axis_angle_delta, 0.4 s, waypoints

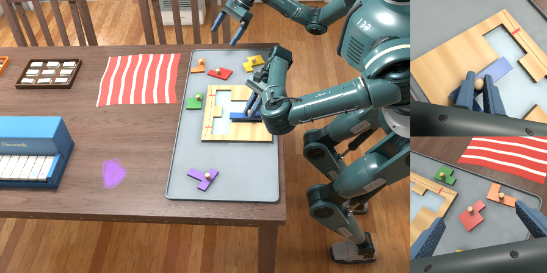R 528 -271 147, 54 43 -72, 62 -79 -1, 110. L 426 39 52, 46 42 -78, 67 -74 0, 14. Base. Camera 393 1077 1073, 12 -67 -74, -99 -9 -8

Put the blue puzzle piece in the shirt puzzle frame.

left position: 0.3 0.1 -0.6; rotation: 0.39 0.42 0.82 1.2; gripper: 0.0
base: 0.0 0.0 0.0
